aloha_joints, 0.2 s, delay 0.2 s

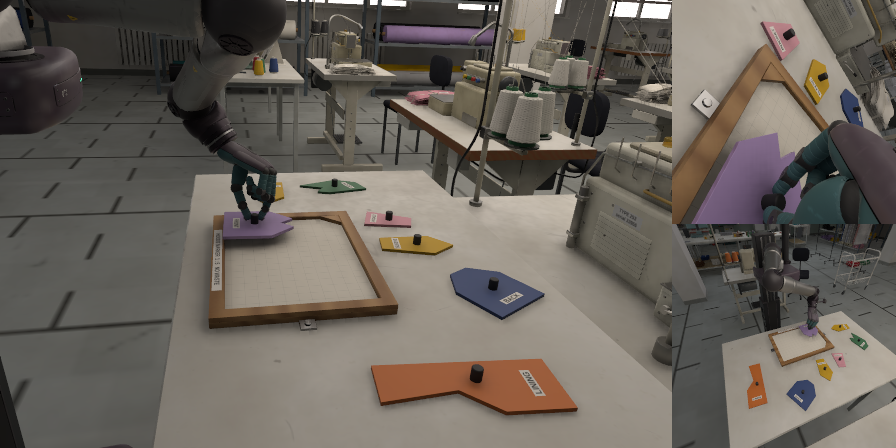R joints 23 95 56 118 39 -93 -69, 421 102 52, -5 -31 -95, 99 -16 0, 3, tips 15 33 124, 16 57 125, 7 44 69, -10 40 61, -20 39 55. Torso joints 889. Base. Camera 310 -785 427, 27 87 -40, 96 -27 4
[0.401, 1.661, 0.973, 2.060, 0.686, -1.630, -1.199, 0.03, 0.015, 0.033, 0.124, 0.016, 0.057, 0.125, 0.007, 0.044, 0.069, -0.010, 0.040, 0.061, -0.020, 0.039, 0.055, 0.889, 0.000, 0.000, 0.000]

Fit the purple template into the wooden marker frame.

[0.406, 1.659, 0.968, 2.061, 0.682, -1.624, -1.199, 0.00, 0.017, 0.044, 0.121, 0.018, 0.047, 0.121, 0.007, 0.044, 0.070, -0.010, 0.040, 0.061, -0.020, 0.038, 0.054, 0.889, 0.000, 0.000, 0.000]
